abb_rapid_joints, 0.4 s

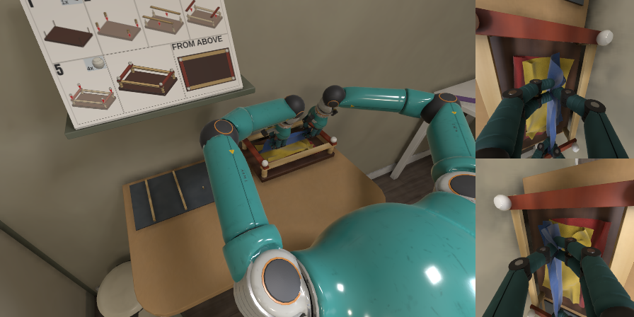R joints 108 71 -74 100 -103 73 53, 624 -223 93, 40 1 -91, -91 -6 -40, 0, tips 0 -5 147, 12 6 148, -12 6 147. L joints 130 30 -91 78 -97 74 81, 613 -59 103, 42 1 -91, 91 5 42, 0, tips 0 5 143, 12 -8 145, -12 -9 145. Torso joints 379. Base. Camera -29 322 719, 68 -24 -69, -36 -93 -3
T_ROB_R: MoveAbsJ [107.9,71.4,-74.1,100.4,-103.1,73.4,53.5], vmax, fine, tool0;
T_ROB_R: g_MoveTo 0.0;
T_ROB_R: Set_thumb [0.0,-4.8,146.9];
T_ROB_R: Set_index [11.5,6.0,148.1];
T_ROB_R: Set_middle [-11.5,5.6,147.4];
T_ROB_L: MoveAbsJ [129.7,29.9,-91.2,77.9,-97.3,74.2,81.4], vmax, fine, tool0;
T_ROB_L: g_MoveTo 0.0;
T_ROB_L: Set_thumb [0.0,4.5,142.8];
T_ROB_L: Set_index [11.5,-8.1,144.8];
T_ROB_L: Set_middle [-11.5,-8.6,145.2];
Set_torso [379.3];
Set_base [0.0,0.0,0.0];

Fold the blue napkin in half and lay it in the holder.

T_ROB_R: MoveAbsJ [108.1,70.4,-74.3,98.5,-100.1,75.7,51.6], vmax, fine, tool0;
T_ROB_R: Set_thumb [0.0,12.3,138.3];
T_ROB_R: Set_index [11.5,-8.5,141.5];
T_ROB_R: Set_middle [-11.5,-6.5,142.0];
T_ROB_L: MoveAbsJ [128.5,29.3,-89.9,75.9,-93.5,75.7,78.7], vmax, fine, tool0;
T_ROB_L: Set_thumb [0.0,-1.6,139.9];
T_ROB_L: Set_index [11.5,-2.5,142.5];
T_ROB_L: Set_middle [-11.5,-2.2,142.6];
Set_base [-0.1,0.0,0.0];
